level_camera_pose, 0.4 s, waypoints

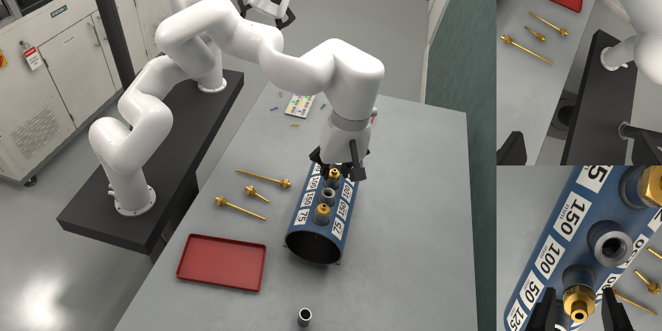R 207 610 554, 0 100 0, -99 0 -15, 41. L 24 447 914, -37 80 -47, -91 -41 3, 89. Camera 818, 0 73 68, 100 0 0
R552652388500600500401500485041 L506612478463580453409459503089

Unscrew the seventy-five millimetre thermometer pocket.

R552652388501600500401501485001
